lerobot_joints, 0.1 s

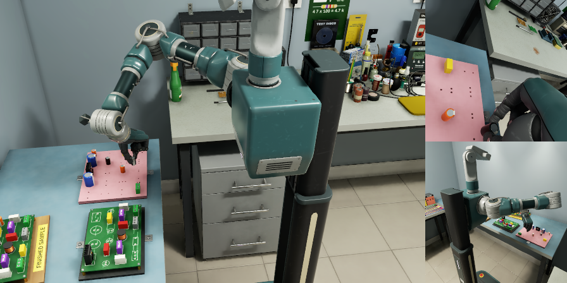R joints 100 49 -121 114 -88 103 8, 394 -252 83, -1 0 -100, -56 -83 0, 3, tips 15 33 124, 17 58 125, 6 44 67, -10 40 59, -21 40 54. Torso joints 671. Base. Camera 295 856 885, -12 -82 -56, -99 14 0
{"j1.pos": 99.7, "j2.pos": 48.7, "j3.pos": -120.6, "j4.pos": 114.3, "j5.pos": -88.4, "j6.pos": 103.1, "j7.pos": 7.9, "grip.pos": 3, "thumb_x.pos": 14.9, "thumb_y.pos": 33.2, "thumb_z.pos": 124.0, "index_x.pos": 16.5, "index_y.pos": 58.2, "index_z.pos": 125.4, "middle_x.pos": 6.5, "middle_y.pos": 43.9, "middle_z.pos": 66.8, "ring_x.pos": -9.6, "ring_y.pos": 39.8, "ring_z.pos": 58.8, "little_x.pos": -21.2, "little_y.pos": 39.7, "little_z.pos": 53.6, "t1.pos": 671.3, "forward.pos": 0.0, "left.pos": 0.0, "turn_left.pos": 0.0}

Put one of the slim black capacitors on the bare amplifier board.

{"j1.pos": 100.5, "j2.pos": 37.4, "j3.pos": -120.1, "j4.pos": 116.1, "j5.pos": -92.1, "j6.pos": 102.8, "j7.pos": 1.1, "grip.pos": 0, "thumb_x.pos": 17.1, "thumb_y.pos": 50.5, "thumb_z.pos": 118.2, "index_x.pos": 18.7, "index_y.pos": 42.2, "index_z.pos": 119.2, "middle_x.pos": 6.5, "middle_y.pos": 43.9, "middle_z.pos": 64.4, "ring_x.pos": -9.6, "ring_y.pos": 40.8, "ring_z.pos": 57.4, "little_x.pos": -20.9, "little_y.pos": 40.2, "little_z.pos": 52.5, "t1.pos": 667.6, "forward.pos": -0.1, "left.pos": -0.1, "turn_left.pos": 0.0}
